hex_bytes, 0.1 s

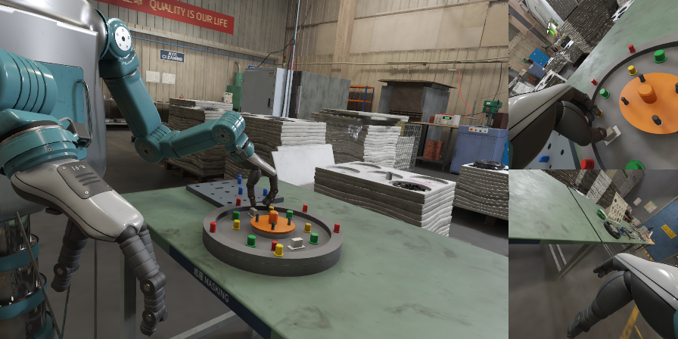R -131 205 289, 0 100 0, 94 0 -34, 96, tips 15 -12 123, 21 106 124, 4 106 125. L 41 274 854, -1 100 0, -88 -1 -47, 25, tips 15 -27 125, 24 -67 125, 6 -67 125. Base. Camera 342, 2 21 98, 100 -9 0

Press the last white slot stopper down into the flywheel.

8008008008008008000008008008008008008008008008008027FE856800800800BCB800800800800800800800800800800800800
